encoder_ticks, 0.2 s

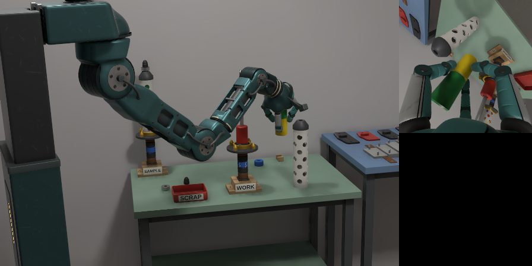R joints -17 44 87 -1 -67 -145, 685 240 239, 33 47 -82, -94 17 -28, 37, tips 0 -29 152, 19 11 150, -25 14 152. Torso joints 572. Base. Camera -251 -1392 721, 36 90 -26, 92 -38 -4
1852,2547,3035,2035,1286,397,37,0,-29,152,19,11,150,-25,14,152,572,0,0,2048

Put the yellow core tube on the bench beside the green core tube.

1853,2492,2991,2039,1388,391,22,0,-24,151,19,11,150,-18,11,150,572,0,0,2048
